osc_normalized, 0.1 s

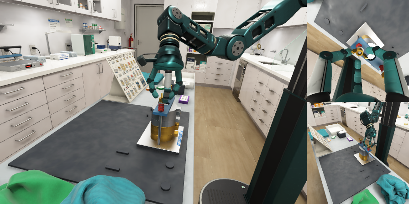R 543 301 1096, 1 -2 -100, 13 -99 2, 36, tips 0 -25 150, 28 16 153, -18 10 151. Base. Camera 522 826 1287, 10 -92 -38, -99 -13 5

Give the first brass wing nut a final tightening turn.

[-0.001, -0.002, 0.029, 0.000, 0.000, 0.000, 0.27, 0.000, 0.000, 0.000, -0.009, -0.003, 0.000, -0.008, 0.006, 0.004, 0.000, 0.000, 0.000]
